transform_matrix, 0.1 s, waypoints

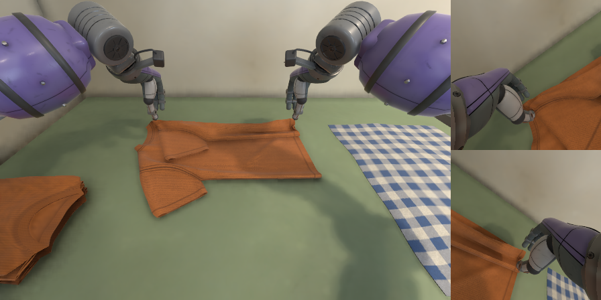R 696 -179 882, 4 0 -100, 100 -1 4, 33, tips 15 23 124, 21 70 125, 4 71 125, -13 70 122. L 694 176 882, 4 0 -100, -100 1 -4, 32, tips 15 -24 124, 21 -70 125, 4 -71 125, -13 -71 122. Base. Head 0 39. Camera 220 0 1132, 78 0 -63, 0 -100 0
right matrix: 0.013 0.999 0.041 0.696 1.000 -0.013 -0.001 -0.179 -0.001 0.041 -0.999 0.882; gripper: 0.033; thumb: 0.015 0.023 0.124; index: 0.021 0.070 0.125; middle: 0.004 0.071 0.125; ring: -0.013 0.070 0.122
left matrix: -0.012 -0.999 0.041 0.694 -1.000 0.012 0.000 0.176 -0.001 -0.041 -0.999 0.882; gripper: 0.032; thumb: 0.015 -0.024 0.124; index: 0.021 -0.070 0.125; middle: 0.004 -0.071 0.125; ring: -0.013 -0.071 0.122
base: 0.000 0.000 0.000
head: -0.002 0.680

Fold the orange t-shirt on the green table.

right matrix: 0.005 0.999 0.052 0.700 1.000 -0.005 -0.001 -0.178 -0.001 0.052 -0.999 0.866; gripper: 0.022; thumb: 0.015 0.031 0.122; index: 0.021 0.066 0.124; middle: 0.004 0.068 0.124; ring: -0.013 0.064 0.122
left matrix: -0.007 -1.000 0.004 0.696 -1.000 0.007 -0.001 0.174 0.001 -0.004 -1.000 0.865; gripper: 0.020; thumb: 0.015 -0.027 0.124; index: 0.021 -0.066 0.125; middle: 0.004 -0.066 0.125; ring: -0.013 -0.064 0.122
head: -0.006 0.681
